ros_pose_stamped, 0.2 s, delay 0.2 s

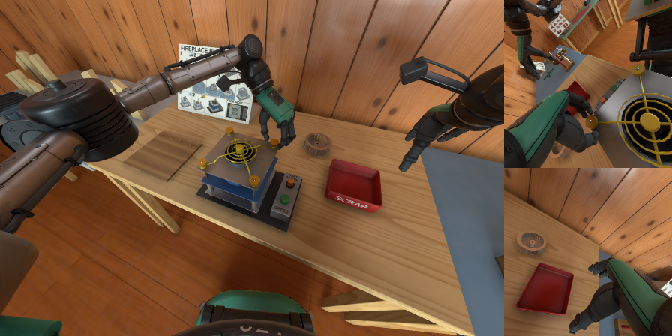R 441 -322 221, 0 0 -100, 82 -57 0, 96, tips 15 -12 123, 21 106 124, 4 106 125, -13 107 122, -28 104 102. L 527 -28 166, 2 -1 -100, 56 83 1, 33, tips 15 -23 124, 24 -71 126, 6 -71 125, -10 -40 66, -21 -39 59. Base. Head 4 41. Camera 143 6 481, 65 5 -75, 7 -100 -1
right_pose: {position: {x: 0.4413, y: -0.3224, z: 0.2206}, orientation: {x: -0.887, y: -0.463, z: 0.002, w: 0.001}}
right_gripper: {position: 0.0960}
right_thumb: {thumb_x: 0.0150, thumb_y: -0.0120, thumb_z: 0.1231}
right_index: {index_x: 0.0211, index_y: 0.1056, index_z: 0.1242}
right_middle: {middle_x: 0.0040, middle_y: 0.1062, middle_z: 0.1253}
right_ring: {ring_x: -0.0125, ring_y: 0.1067, ring_z: 0.1216}
right_little: {little_x: -0.0281, little_y: 0.1044, little_z: 0.1022}
left_pose: {position: {x: 0.5272, y: -0.0284, z: 0.1658}, orientation: {x: 0.293, y: 0.956, z: 0.000, w: 0.011}}
left_gripper: {position: 0.0332}
left_thumb: {thumb_x: 0.0150, thumb_y: -0.0226, thumb_z: 0.1241}
left_index: {index_x: 0.0238, index_y: -0.0708, index_z: 0.1258}
left_middle: {middle_x: 0.0063, middle_y: -0.0709, middle_z: 0.1250}
left_ring: {ring_x: -0.0097, ring_y: -0.0404, ring_z: 0.0661}
left_little: {little_x: -0.0211, little_y: -0.0390, little_z: 0.0594}
base: {forward: 0.0000, left: 0.0000, turn_left: 0.000}
head: {pan: 0.070, tilt: 0.717}

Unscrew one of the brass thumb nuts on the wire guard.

right_pose: {position: {x: 0.4409, y: -0.3228, z: 0.2205}, orientation: {x: -0.886, y: -0.463, z: 0.002, w: 0.001}}
left_pose: {position: {x: 0.5258, y: -0.0294, z: 0.1658}, orientation: {x: 0.539, y: 0.842, z: 0.001, w: 0.004}}
left_gripper: {position: 0.0331}
left_thumb: {thumb_x: 0.0148, thumb_y: -0.0224, thumb_z: 0.1242}
left_middle: {middle_x: 0.0063, middle_y: -0.0701, middle_z: 0.1250}
left_ring: {ring_x: -0.0097, ring_y: -0.0405, ring_z: 0.0659}
left_little: {little_x: -0.0210, little_y: -0.0389, little_z: 0.0594}
